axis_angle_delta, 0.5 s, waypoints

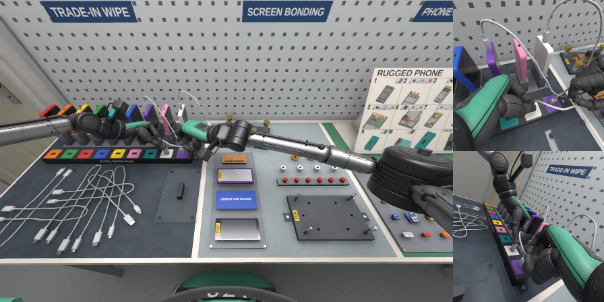R 497 143 91, 13 51 -85, 57 66 49, 0, tips 18 39 107, 19 51 108, 7 45 63, -10 43 56, -22 41 51. L 522 227 68, -12 -58 -81, -99 2 14, 0, tips 16 -40 126, 18 -51 126, 7 -45 63, -10 -43 56, -22 -42 51. Base. Head 0 43. Camera 116 -1 488, 67 0 -74, 0 -100 0

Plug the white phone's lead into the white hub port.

right position: 0.2 0.1 -0.1; rotation: -0.39 0.91 0.10 0.1; gripper: 0.0; thumb: 0.0 0.7 -0.4; index: 0.1 -0.7 -0.4; middle: 0.0 0.0 0.0; ring: 0.0 0.0 0.0; little: 0.0 0.0 0.0
left position: -0.3 0.1 -1.6; rotation: 0.38 0.92 -0.05 1.0; thumb: 0.0 -2.1 -0.7; index: 0.2 1.9 -0.8; middle: 0.0 0.0 0.0; ring: 0.0 0.1 0.0; little: 0.1 0.0 0.0
base: 0.0 0.1 0.0
head: 0.6 -0.6
